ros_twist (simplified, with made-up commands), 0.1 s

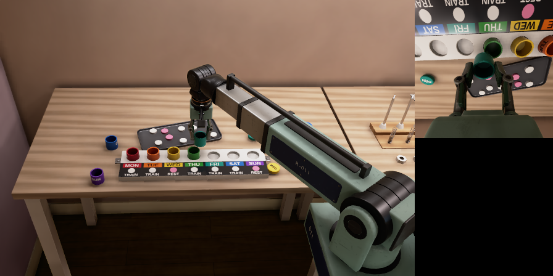R 418 -519 949, 0 0 -100, 100 2 0, 41. Base. Camera 467 568 1842, -5 -77 -64, -100 4 3

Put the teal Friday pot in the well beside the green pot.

twist: {linear: {x: -0.069, y: 0.021, z: -0.061}, angular: {x: 0.00, y: 0.00, z: 0.00}}
gripper: {position: 0.033}
cmd_vel: {linear: {x: 0.000, y: 0.000}, angular: {z: 0.00}}
